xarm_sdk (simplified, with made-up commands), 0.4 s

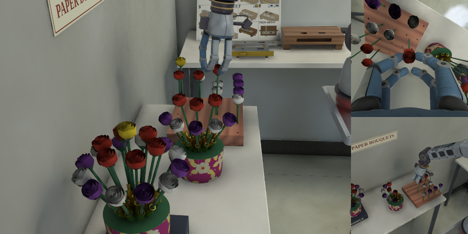R 757 152 185, 16 6 -99, -41 91 -1, 22, tips 18 -19 146, 18 18 146, -18 11 143, -18 -10 143. Camera 705 1178 575, 14 -87 -47, -99 -13 -5
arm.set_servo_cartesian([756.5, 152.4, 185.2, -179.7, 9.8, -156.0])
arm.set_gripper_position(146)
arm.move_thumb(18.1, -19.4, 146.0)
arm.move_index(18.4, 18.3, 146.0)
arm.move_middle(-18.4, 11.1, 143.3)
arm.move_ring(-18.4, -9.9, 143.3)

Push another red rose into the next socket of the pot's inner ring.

arm.set_servo_cartesian([743.5, 236.5, 239.3, -180.0, 17.6, -151.7])
arm.set_gripper_position(131)
arm.move_thumb(18.1, -18.4, 146.0)
arm.move_index(18.4, 17.3, 146.0)
arm.move_middle(-18.4, 18.0, 146.0)
arm.move_ring(-18.4, -17.0, 146.0)
